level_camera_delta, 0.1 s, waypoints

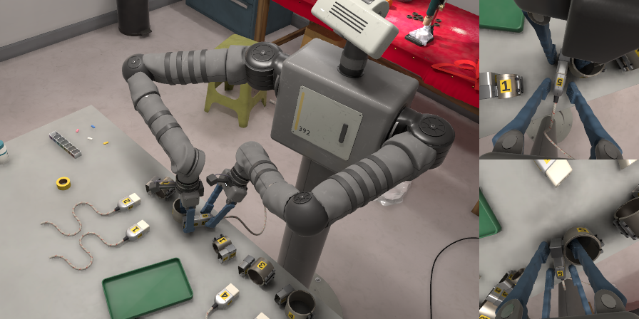R -63 1148 924, 0 100 0, -31 0 95, 46. L 4 1146 940, -45 88 -16, -33 1 94, 36. Camera 1956, 6 69 72, 100 -8 0

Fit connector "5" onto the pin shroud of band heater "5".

R500500500500501500500 L500500500501500499500
